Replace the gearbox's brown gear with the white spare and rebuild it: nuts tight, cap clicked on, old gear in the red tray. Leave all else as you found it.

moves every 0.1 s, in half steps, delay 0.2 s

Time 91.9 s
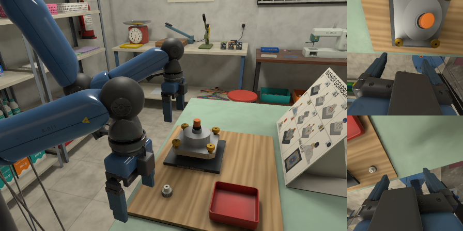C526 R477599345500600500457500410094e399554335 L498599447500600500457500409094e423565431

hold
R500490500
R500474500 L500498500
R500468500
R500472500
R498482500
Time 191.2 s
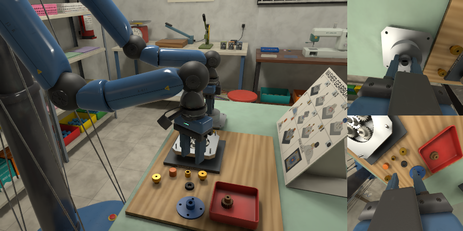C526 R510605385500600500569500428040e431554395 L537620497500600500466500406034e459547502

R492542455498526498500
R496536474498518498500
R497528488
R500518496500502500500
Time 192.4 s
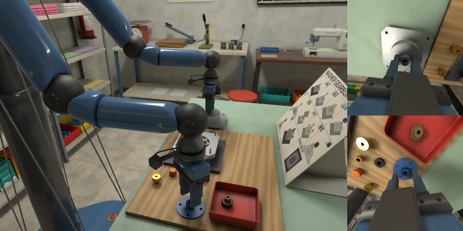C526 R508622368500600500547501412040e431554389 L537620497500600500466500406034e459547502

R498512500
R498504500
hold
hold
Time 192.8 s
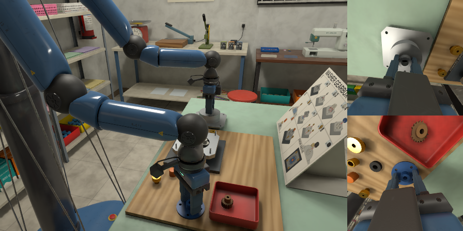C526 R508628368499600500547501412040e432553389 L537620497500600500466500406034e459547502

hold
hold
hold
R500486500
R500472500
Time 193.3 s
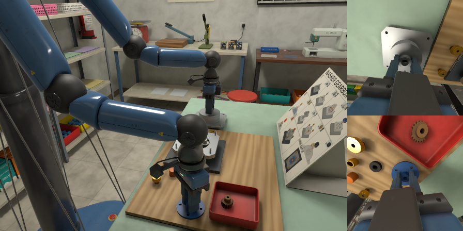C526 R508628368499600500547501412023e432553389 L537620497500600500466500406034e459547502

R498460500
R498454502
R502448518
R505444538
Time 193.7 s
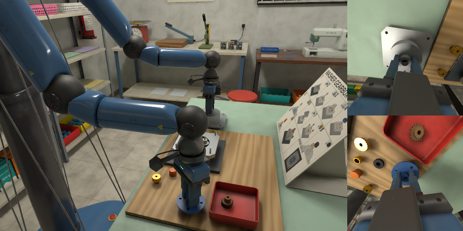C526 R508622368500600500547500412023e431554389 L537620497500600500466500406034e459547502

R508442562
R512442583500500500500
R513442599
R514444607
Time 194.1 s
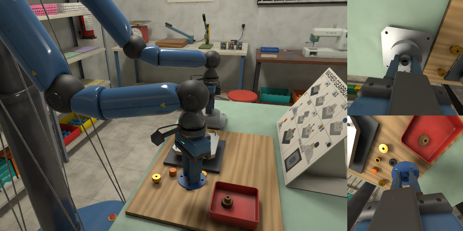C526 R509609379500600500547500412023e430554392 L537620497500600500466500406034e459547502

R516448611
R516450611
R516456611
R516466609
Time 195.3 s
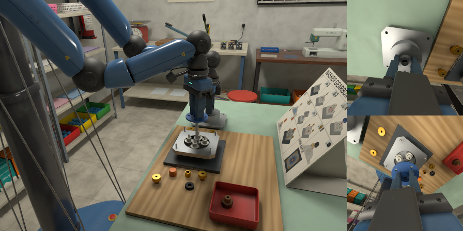C526 R517592431500600500547500412023e441548411 L537620497500600500466500406034e459547502

hold
hold
hold
R500504498
R500508498
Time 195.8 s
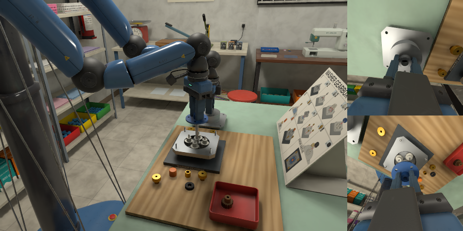C526 R517593431500600500547500412023e441548411 L537620497500600500466500406034e459547502

R498508500
R498510500
R498510500
R498506500
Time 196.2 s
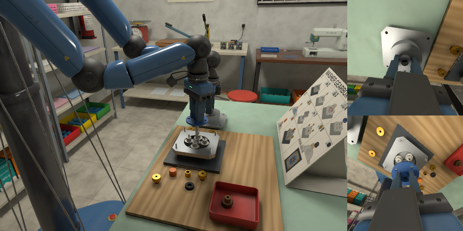C526 R517595431500600500547500412023e441549411 L537620497500600500466500406034e459547502

R498502500
hold
hold
R500510500
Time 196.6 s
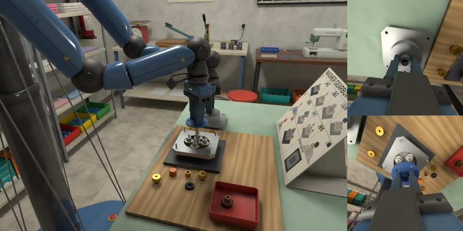C526 R517597431500600500547500412023e440549411 L537620497500600500466500406034e459547502

R500524500
R498536498
R498546498
R498552500
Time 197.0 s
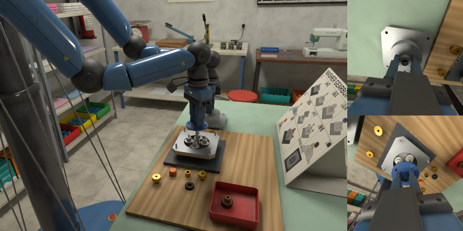C526 R517601431500600500547500412023e440549411 L537620497500600500466500406034e459547502

R498548500
R498532500
R498514500500500500517
hold
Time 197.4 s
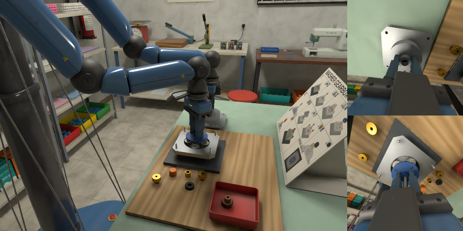C526 R517611431500600500547500412023e440549411 L537620497500600500466500406034e459547502

hold
hold
hold
hold
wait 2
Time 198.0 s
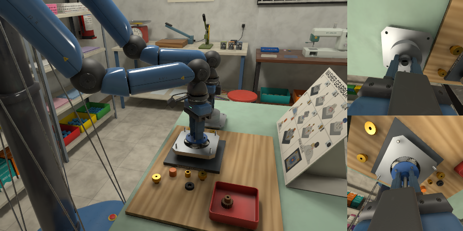C526 R517612431500600500547500412023e440549411 L537620497500600500466500406034e459547502

hold
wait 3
R500486500
R500470500
R500452500
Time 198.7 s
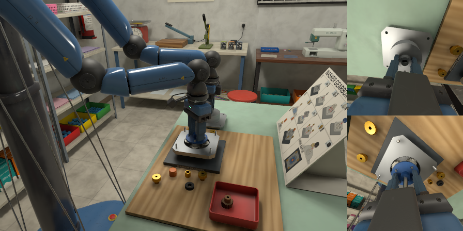C526 R517612431499600500547500412040e440549411 L537620497500600500466500406034e459547502

R498440500
R498436500
R498440496500500500494
R495456484
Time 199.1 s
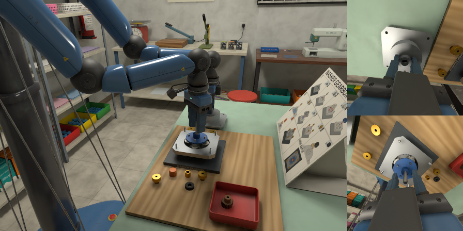C526 R517603431500600500547500412040e440549411 L537620497500600500466500406034e459547502

R491476471
R483498449
R478520432
R474542418
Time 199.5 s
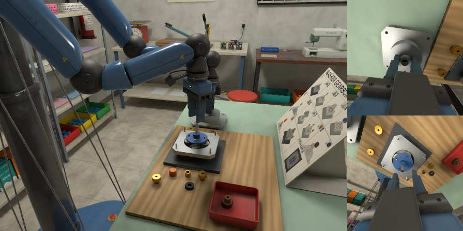C526 R516593428500600500547500412034e439549410 L537620497500600500466500406034e459547502

R472560414
R475574424
R480578438
R486574457
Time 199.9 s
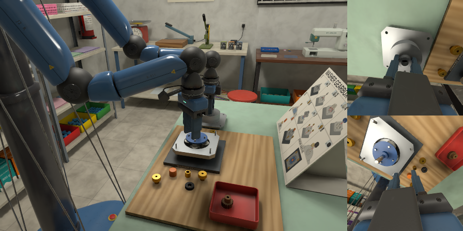C526 R511602411500600501547501412034e432554403 L537620497500600500466500406034e459547502

R492564475
R495544488
R498522496
R498508500
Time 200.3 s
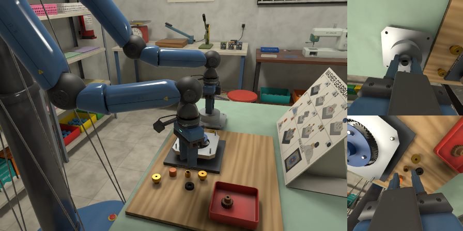C526 R508618401499600501547501412034e428556399 L537620497500600500466500406034e459547502

hold
hold
hold
R500508500
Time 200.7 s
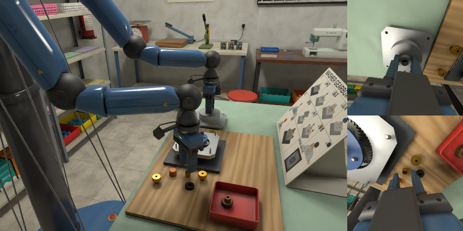C526 R508622400500600500547500412034e428556399 L537620497500600500466500406034e459547502

R500518500
R500528500
R500536500500500500466
R498526500
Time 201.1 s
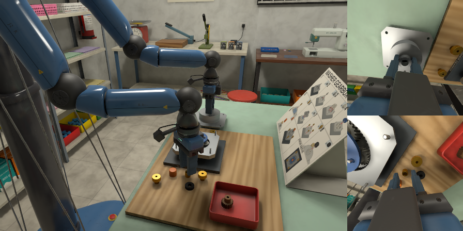C526 R508624400500600500547500412034e428556399 L537620497500600500466500406034e459547502

R498512500
hold
hold
hold
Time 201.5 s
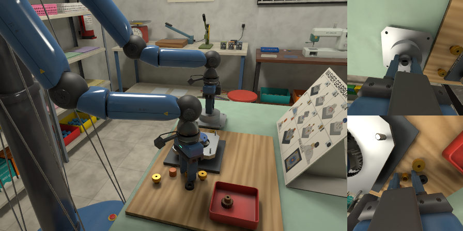C526 R508630400499600500547500412034e429555399 L537620497500600500466500406034e459547502

hold
hold
hold
R500486500
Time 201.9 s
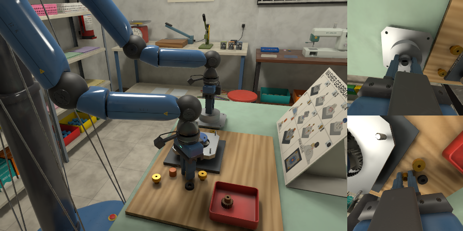C526 R508630400500600500547500412017e429555399 L537620497500600500466500406034e459547502

R500468502
R501450510
R504436522
R510424539
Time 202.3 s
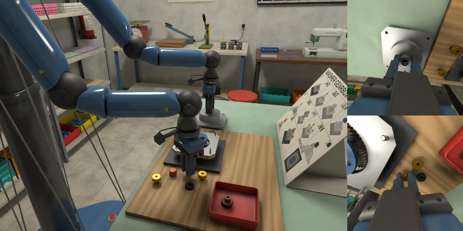C526 R508625401500600500547500412016e429555399 L537620497500600500466500406034e459547502

R515418553
R520416560
R520420566
R520430568
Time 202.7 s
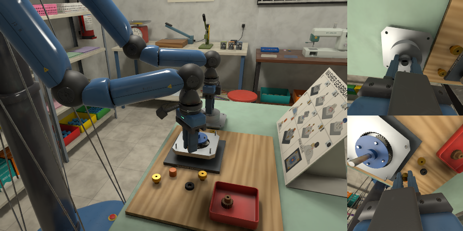C526 R511608410500600500547500412016e430555402 L537620497500600500466500406034e459547502

R518442565
R517460557
R514476547
R509490533
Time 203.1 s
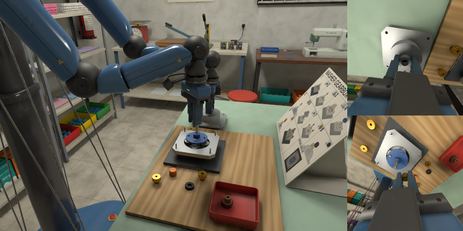C526 R515593425500600500547500412016e438551408 L537620497500600500466500406034e459547502

R504502520
R501508508
R500510500
R498512498
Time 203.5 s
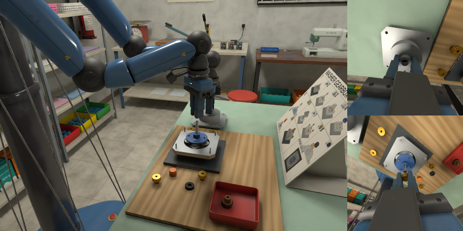C526 R517592431499600500547500412016e441548411 L537620497500600500466500406034e459547502

R498510500
R500504500
hold
hold
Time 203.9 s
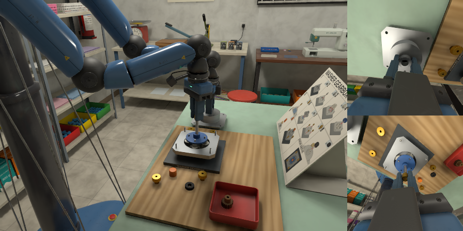C526 R517595431499600500547500412016e441548411 L537620497500600500466500406034e459547502

hold
R498502500
R498506500
R498510500
R498510500
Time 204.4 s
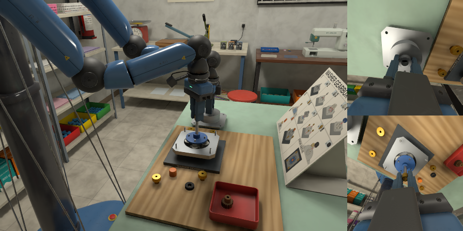C526 R517595431500600500547500412016e441548411 L537620497500600500466500406034e459547502

R498510500
R498508498
hold
R498500500
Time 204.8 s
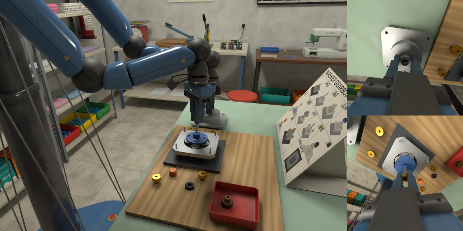C526 R517598431500600500547500412016e440549411 L537620497500600500466500406034e459547502

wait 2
R498510500
R498524500
R498540500
R498548500
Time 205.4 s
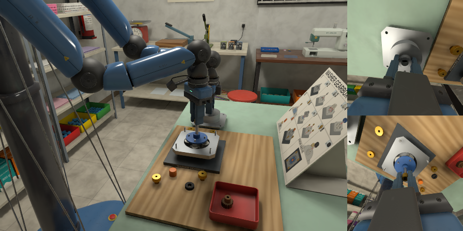C526 R517599431500600500547500412016e440549411 L537620497500600500466500406034e459547502

R498536500
R498516500500500500518
hold
hold
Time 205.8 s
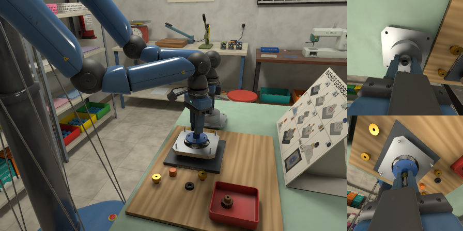C526 R517608431499600500547500412016e440549411 L537620497500600500466500406034e459547502

hold
hold
hold
R500500498
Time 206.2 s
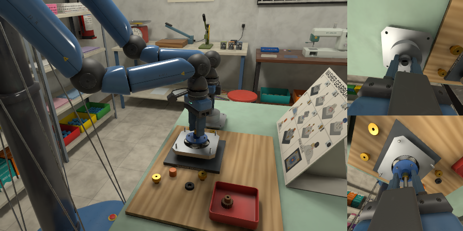C526 R517609431499600500547500412034e440549411 L537620497500600500466500406034e459547502

hold
hold
hold
R498484500 L498482500
R498470500 L498468498
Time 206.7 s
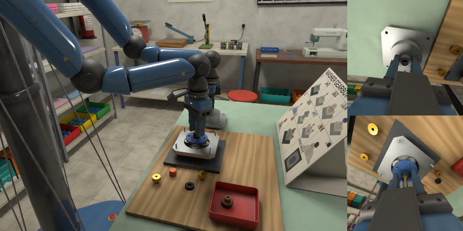C526 R517609431499600500547500412034e440549411 L537620497500600500466500406034e459547502

R498460500 L495452484
R498454500 L489440467
R498452500 L483430445
R498456496500502500504 L477426426
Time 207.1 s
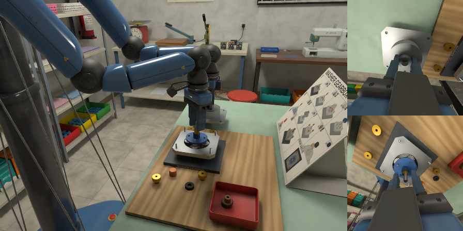C526 R517602431500600500547500412034e440549411 L537612495500600500466500406034e457548502

R489468485500506500500 L472424412
R475484472500512500500 L469424404
R456502454500520500500 L469426400
R442514439500526500500 L469432400
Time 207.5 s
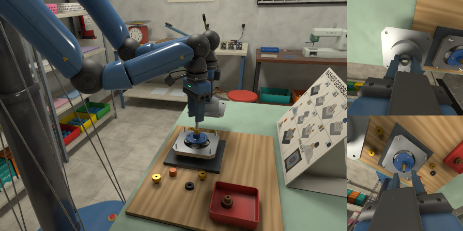C526 R515594429500600500544500410034e440549411 L532596478500600500466501406034e454549496

R433528426500528500500 L467442401
R426540420500528500500 L467450403
R424548419500528500500 L469464402
R426552420500528500500 L471478404
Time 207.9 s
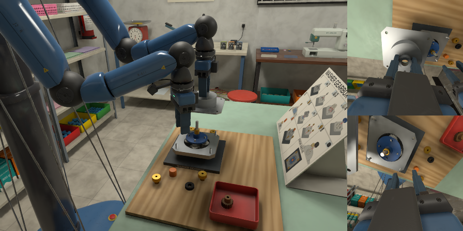C526 R502598415500600500525500403038e427556404 L525583456500600501466501406034e454548487

R436554432498528500500 L474490416
R447554445498526500500 L478500432
R465548463498520500500 L486514455
R478542478500516500500 L492528475
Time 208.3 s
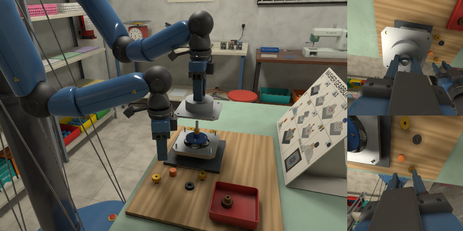C526 R487610398500600500504500400038e409561399 L519579436500600501466501406034e454545478

R491530491500508500500 L497546490
R498520498 L498562498
R500510500 L498568502
L500562502
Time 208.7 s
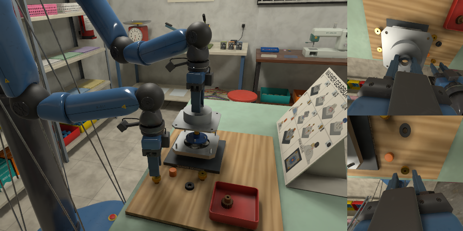C526 R483618394500600500494500400038e403562398 L517588431500600500466500406034e453544475

L500538500
L498516500
hold
hold
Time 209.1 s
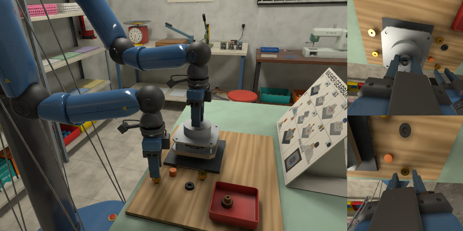C526 R483619394500600500494500400038e403562398 L517600431500600500466500406034e451546476

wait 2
L500502500
L498506500
L498510500
L500512500
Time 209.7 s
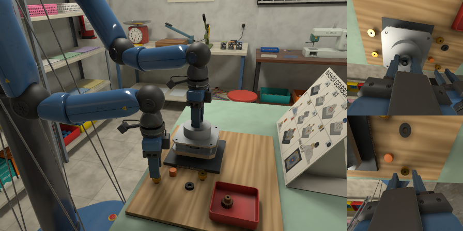C526 R483619394500600500495500400038e403562398 L517601431500600500466500406034e451546476

L500510500
L500506500
hold
L498498500
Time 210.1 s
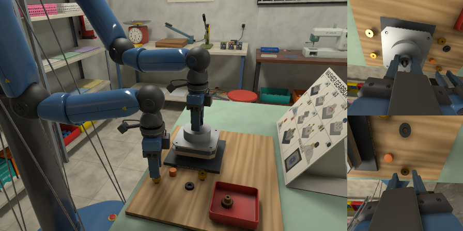C526 R483619394500600500495500400038e403562398 L517604431500600500466500406034e451546476

hold
hold
L500506500
L500516500
